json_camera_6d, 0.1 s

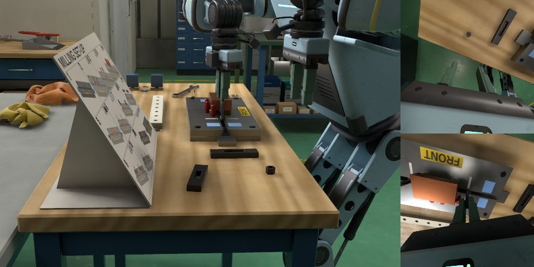R 60 -106 1268, -2 95 30, 49 27 -83, 8. L 208 -77 976, -2 96 29, -24 -29 93, 44. Base. Camera 375, 2 -95 -30
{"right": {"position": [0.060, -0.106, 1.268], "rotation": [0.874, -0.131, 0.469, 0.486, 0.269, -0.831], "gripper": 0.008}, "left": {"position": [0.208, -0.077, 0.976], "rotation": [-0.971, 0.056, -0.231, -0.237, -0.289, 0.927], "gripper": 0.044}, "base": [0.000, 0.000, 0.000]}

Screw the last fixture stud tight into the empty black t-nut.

{"right": {"position": [0.060, -0.106, 1.268], "rotation": [0.978, -0.047, 0.205, 0.209, 0.296, -0.932], "gripper": 0.005}, "left": {"position": [0.208, -0.077, 0.976], "rotation": [-0.971, 0.056, -0.231, -0.237, -0.289, 0.927], "gripper": 0.044}, "base": [0.000, 0.000, 0.000]}
